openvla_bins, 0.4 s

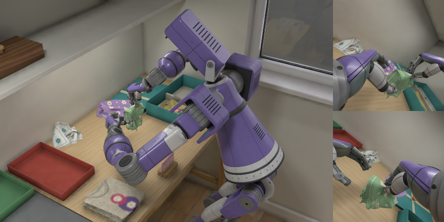R -164 -35 2009, -12 79 59, -90 -34 26, 0, tips 14 35 125, 21 48 125, 6 50 127, -13 47 122. L -210 34 1949, 51 -19 84, 84 30 -45, 69, tips 15 -5 124, 21 -89 125, 4 -89 125, -13 -90 122. Base. Camera 1281, 0 -83 -55

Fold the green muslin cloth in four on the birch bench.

128 128 128 128 128 128 0 128 128 128 128 128 128 128 128 128 128 128 128 144 121 151 128 128 128 185 128 128 128 128 128 128 128 128 128 128 128 128 128 128 128
